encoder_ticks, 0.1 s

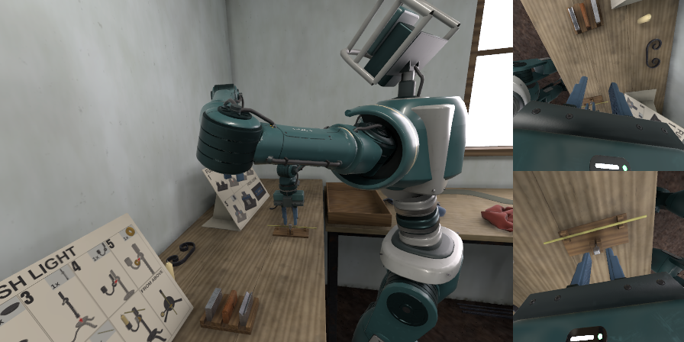R joints 82 6 -104 92 -97 76 -29, 379 45 64, -3 -1 -100, -89 -45 3, 28. L joints 122 73 -101 116 -72 104 -45, 363 327 322, -1 0 -100, 100 0 -1, 40. Torso joints 473. Base. Camera -128 755 498, 66 -70 -25, -74 -67 -7
2981,2116,863,3098,941,2914,1720,28,3440,2873,898,3371,1230,3229,1538,40,473,0,0,2048

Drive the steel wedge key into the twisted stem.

2965,2109,851,3082,925,2900,1722,28,3440,2874,898,3371,1230,3229,1538,40,473,0,0,2048
